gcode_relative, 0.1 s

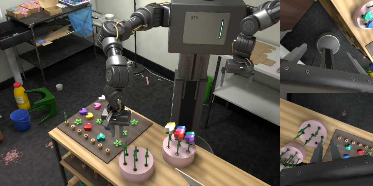R 639 -383 226, 0 0 -100, -5 -100 0, 22. L 365 132 320, 0 0 -100, 0 -100 0, 110. Camera 1430 -232 1043, -80 -6 -60, -7 100 0

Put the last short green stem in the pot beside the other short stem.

T1 G91 G1 X-17.0 Y-22.0 Z-4.3 A0.0 B-0.2 C-2.0 S22.4
